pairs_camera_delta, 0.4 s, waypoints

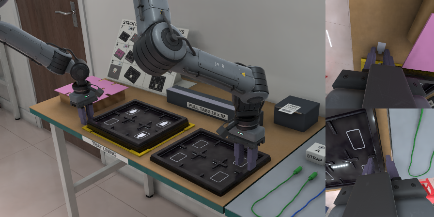R 242 158 1234, 6 90 42, 69 26 -67, 32. L -295 45 1644, 7 90 42, 69 -35 63, 23. Base. Camera 732, -7 -90 -42

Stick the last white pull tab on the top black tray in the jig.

R: position x=-1 y=+0 z=+1 | L: position x=-12 y=-2 z=+12 rotation rx=+0.6 ry=+2.6 rz=+1.6 | base forward=+0 left=+0 turn_left=+0.0
